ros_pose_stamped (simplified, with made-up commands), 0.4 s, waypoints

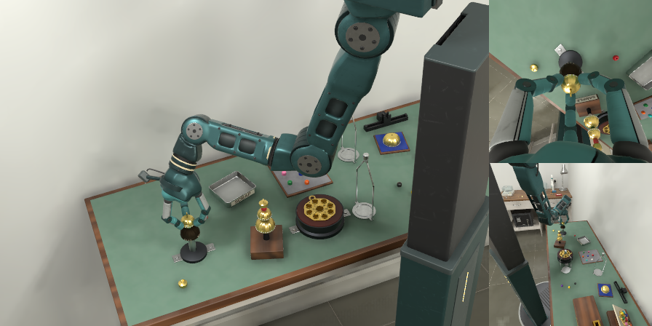R 448 180 941, 0 0 -100, -24 -97 1, 29, tips 0 -21 152, 20 12 152, -20 12 152. Base. Camera -452 1084 2179, 47 -60 -65, -82 -56 -8
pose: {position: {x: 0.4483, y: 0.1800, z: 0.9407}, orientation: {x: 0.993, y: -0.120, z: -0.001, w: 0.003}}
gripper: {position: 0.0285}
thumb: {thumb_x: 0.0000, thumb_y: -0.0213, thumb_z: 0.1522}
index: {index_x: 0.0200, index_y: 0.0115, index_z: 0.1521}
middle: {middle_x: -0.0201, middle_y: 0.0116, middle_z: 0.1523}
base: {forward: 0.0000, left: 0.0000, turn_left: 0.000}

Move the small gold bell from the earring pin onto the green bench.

pose: {position: {x: 0.4500, y: 0.1780, z: 0.9847}, orientation: {x: 0.992, y: -0.124, z: 0.000, w: 0.002}}
gripper: {position: 0.0138}
thumb: {thumb_x: 0.0000, thumb_y: -0.0134, thumb_z: 0.1488}
index: {index_x: 0.0099, index_y: 0.0056, index_z: 0.1476}
middle: {middle_x: -0.0096, middle_y: 0.0052, middle_z: 0.1478}
